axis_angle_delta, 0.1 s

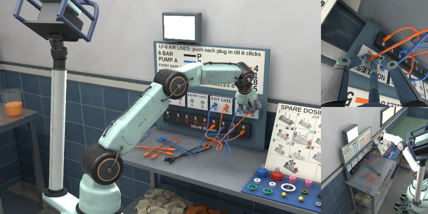R 721 -103 1084, 53 20 -82, -34 94 1, 4, tips 0 -19 144, 3 3 147, -6 1 148. Base. Camera -728 -995 1677, 67 67 -32, 70 -71 -3

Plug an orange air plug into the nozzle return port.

position: 0.7 0.1 -0.1; rotation: 0.17 -0.98 0.04 1.3; gripper: 4.6; thumb: 0.0 3.0 -1.8; index: -3.9 -2.4 -4.5; middle: 4.2 -2.1 -4.6
base: 0.0 0.0 0.0
